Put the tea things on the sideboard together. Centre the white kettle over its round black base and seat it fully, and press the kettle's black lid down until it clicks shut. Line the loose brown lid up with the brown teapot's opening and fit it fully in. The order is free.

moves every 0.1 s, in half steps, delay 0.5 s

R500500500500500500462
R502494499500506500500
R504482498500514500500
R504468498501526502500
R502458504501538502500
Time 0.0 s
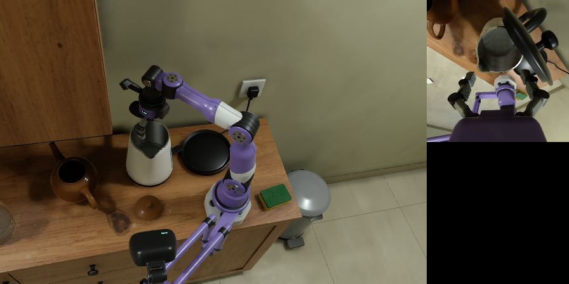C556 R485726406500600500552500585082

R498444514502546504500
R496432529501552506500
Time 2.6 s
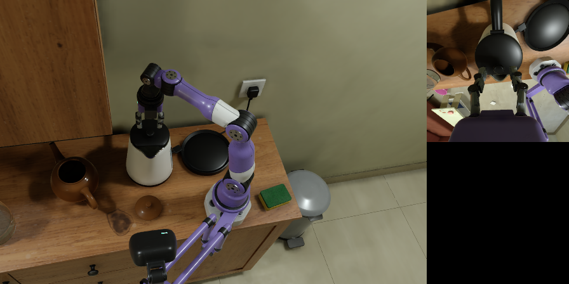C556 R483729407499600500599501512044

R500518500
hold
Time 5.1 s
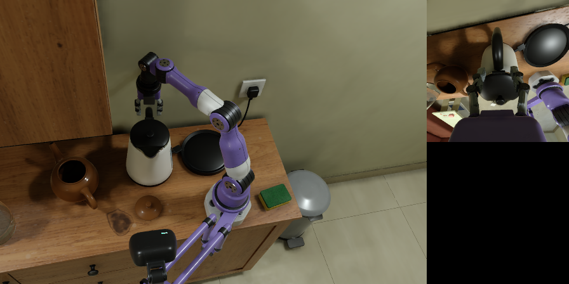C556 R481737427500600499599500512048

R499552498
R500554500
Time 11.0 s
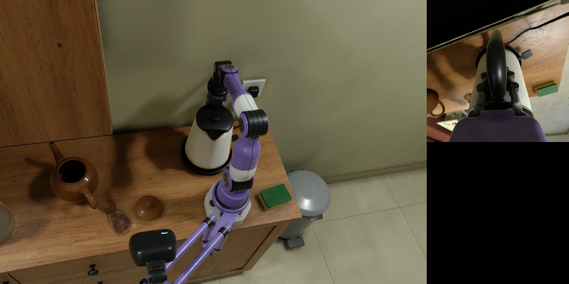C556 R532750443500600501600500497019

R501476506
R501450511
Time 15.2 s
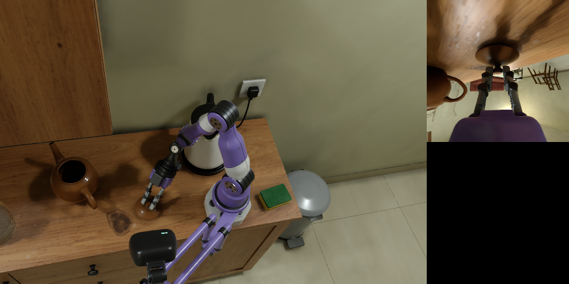C556 R486781371466577447585500447019

R428424516498536501500
R418424519498540501500
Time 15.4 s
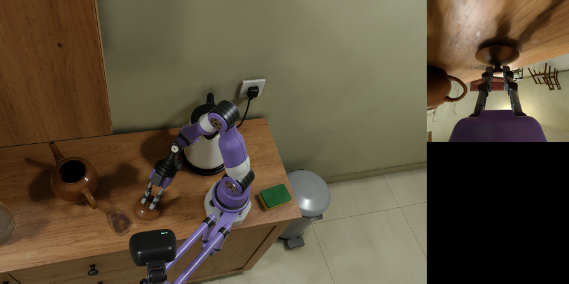C556 R486780371466578447585500447018

R415426520498540501500
R411428522499540503500
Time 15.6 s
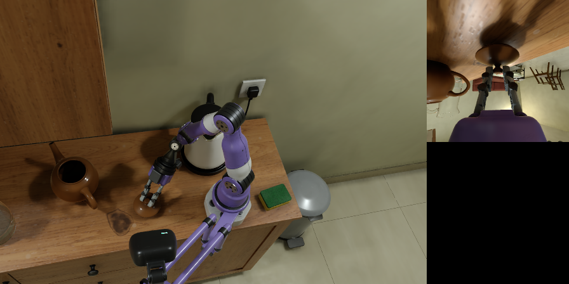C556 R484775372464578449582500443018

R406438522499540503500
R402448522499540503500
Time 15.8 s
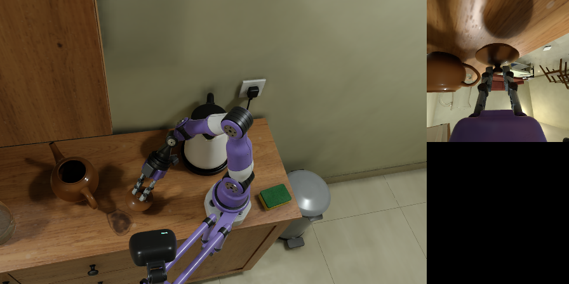C556 R477767374458578454574500433018

R400468523501536502500
R403488524501532502500
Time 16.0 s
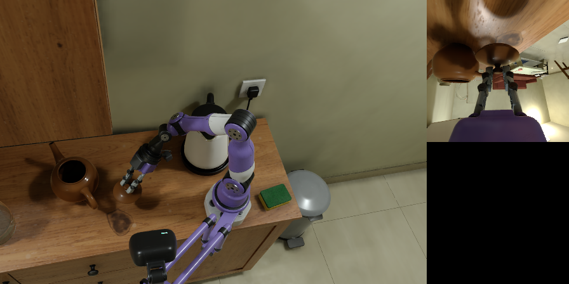C556 R468759376452578460563499423018

R424500518501526502500
R451504512501518502500
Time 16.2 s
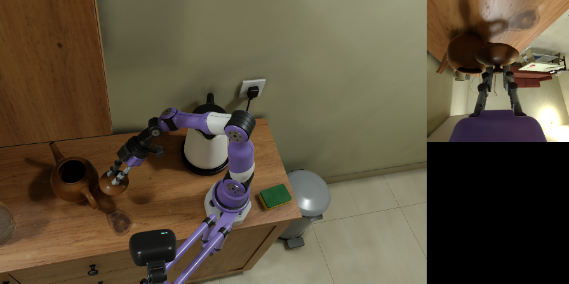C556 R458751378447578468551499414018

R475504507
hold
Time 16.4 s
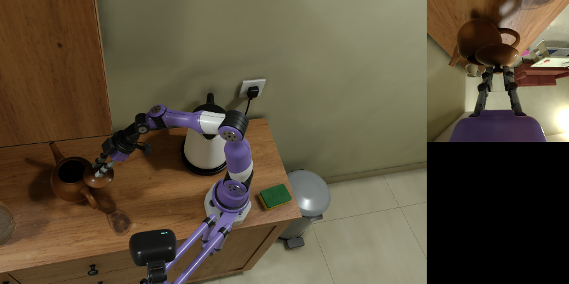C556 R447746380443578476538499408018

R498502501
hold
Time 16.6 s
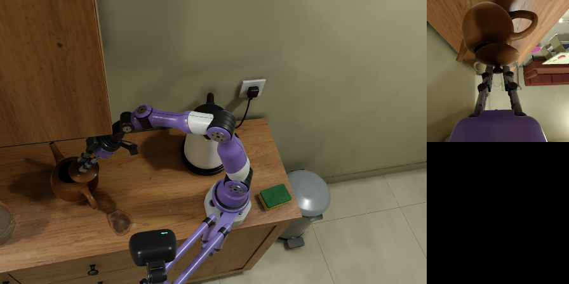C556 R437745383440578482528500404018

R500502500500500500500
hold
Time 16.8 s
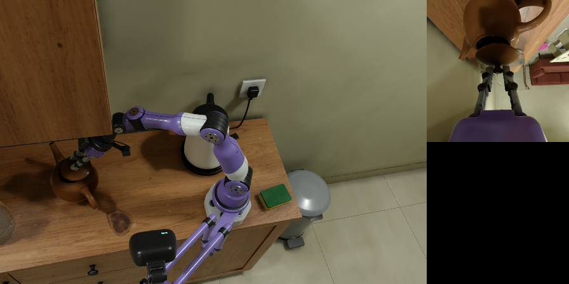C556 R433745384439578486523500403018

R498502501
R489514505
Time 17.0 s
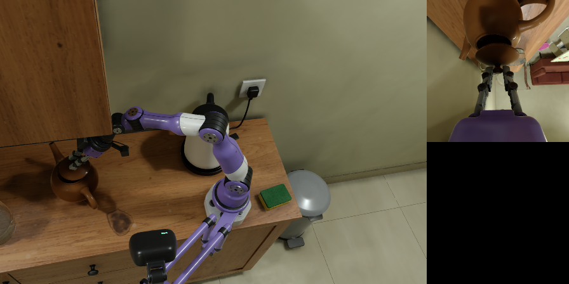C556 R433746384439578486522500403018

R481526507500502500500
R484528503
R492524502
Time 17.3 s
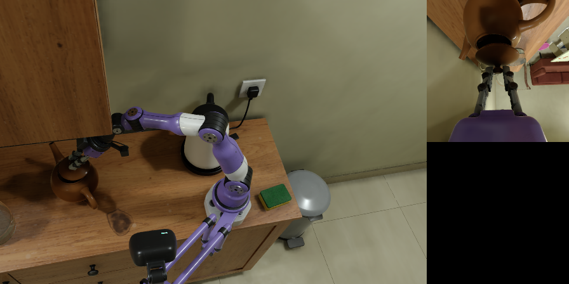C556 R433746384439578486522500403018

R498524501
R500522500
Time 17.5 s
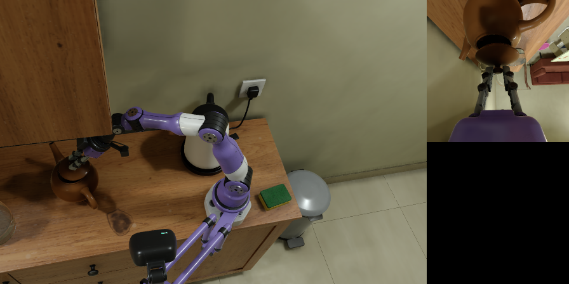C556 R432746384439578486522500403018

R500512500
R502506499
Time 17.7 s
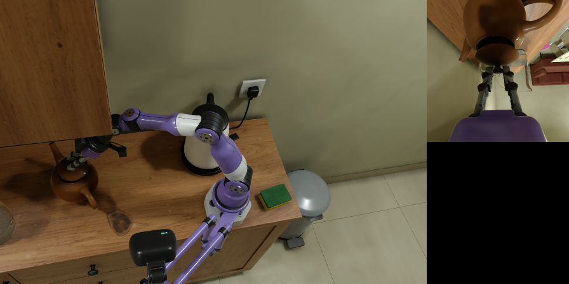C556 R430749385439578486522500402018

hold
hold
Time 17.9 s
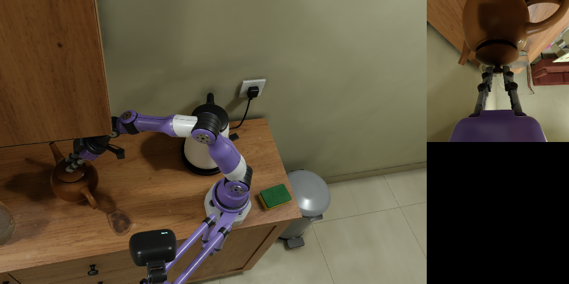C556 R429752385439578486522500402018

R502506499499500498521
hold
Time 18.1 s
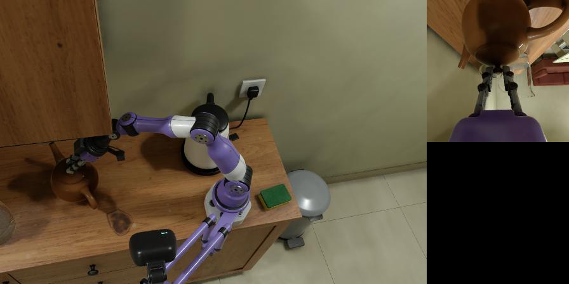C556 R429754385438578487521500402018

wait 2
R500500500
hold
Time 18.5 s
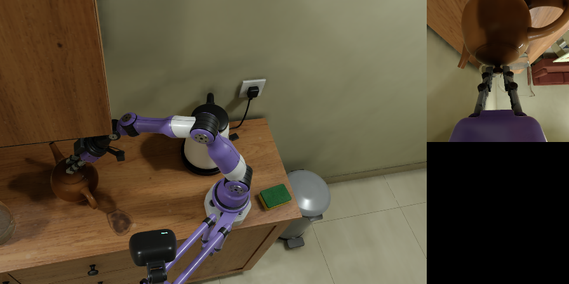C556 R429754385438577486522500402018

R505488502
R514466502
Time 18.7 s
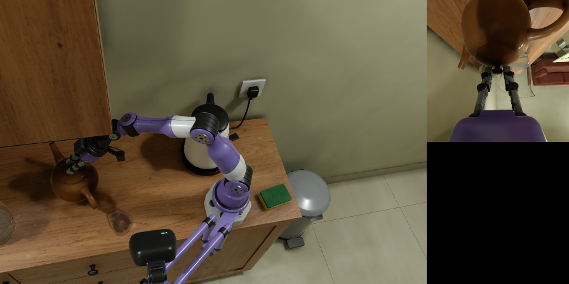C556 R429754385438578486521500402027

R536452501
R563450501
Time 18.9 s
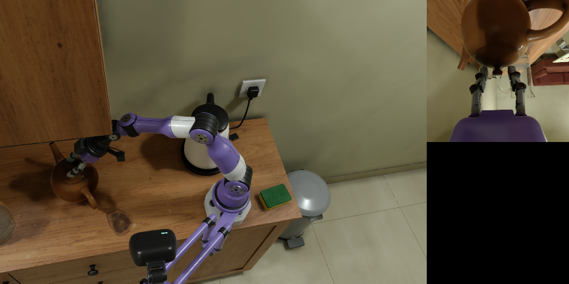C556 R429755385439578486521500402039

R580452500500502500500
R588454498
R581460499501502497500
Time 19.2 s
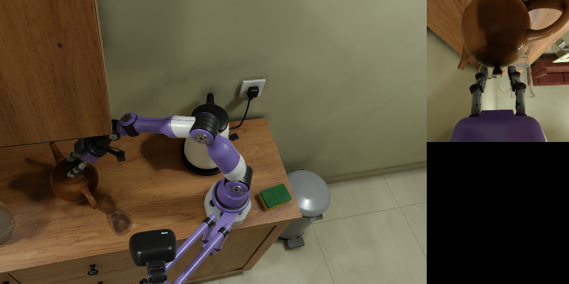C556 R430754385439578486522500402039

R562472500501502497500
R537484498
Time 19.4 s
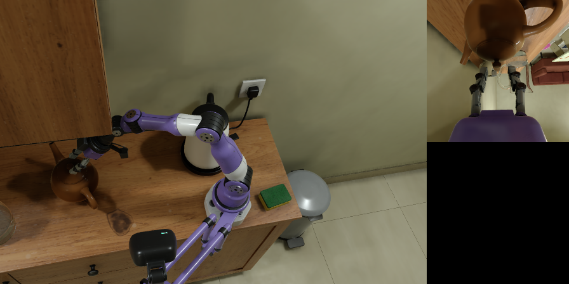C556 R433748385438578486522500402039

R515494499
R504500500
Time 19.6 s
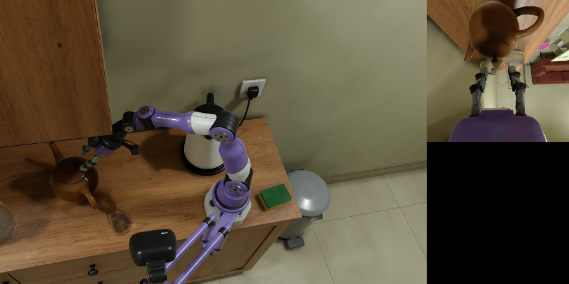C556 R442743385438577487521500402039

hold
hold
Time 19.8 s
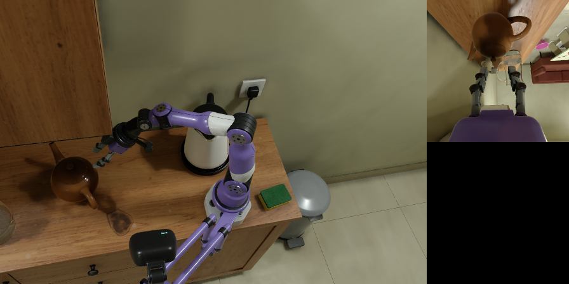C556 R451738385438577487520500402039

hold
hold
